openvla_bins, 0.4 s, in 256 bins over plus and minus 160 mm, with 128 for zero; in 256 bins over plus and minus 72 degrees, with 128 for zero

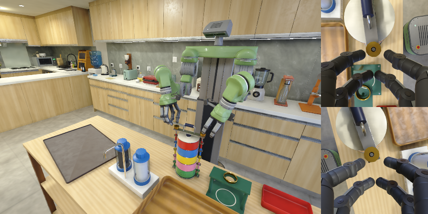R 60 77 781, 20 98 10, -73 21 -65, 27, tips 17 -21 146, 18 22 146, -18 9 145, -18 -8 146. L 226 115 686, -28 80 53, 61 -28 74, 27, tips 20 21 146, 18 -22 146, -18 -9 146, -18 8 146. Base. Camera 642, 1 -93 -37

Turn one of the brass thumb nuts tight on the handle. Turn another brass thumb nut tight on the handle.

86 87 135 142 124 138 132 129 117 128 128 140 128 128 146 128 128 108 128 171 105 95 118 133 116 135 127 141 128 128 115 128 128 108 128 128 148 128 128 128 128
